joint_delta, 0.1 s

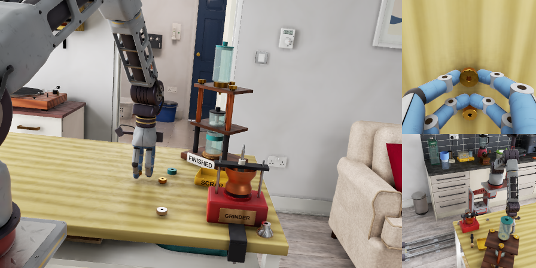R joints 17 51 93 0 35 -17, 812 -175 30, 1 -1 -100, 100 1 1, 19, tips 18 -17 146, 18 18 146, -18 7 143, -18 -6 143. Torso joints 507. Base. Camera -230 -342 454, 96 0 -26, 3 -100 10

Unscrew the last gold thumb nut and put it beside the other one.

R500508499501492499485t500511496i500483494m500495498r500505498 B500500500
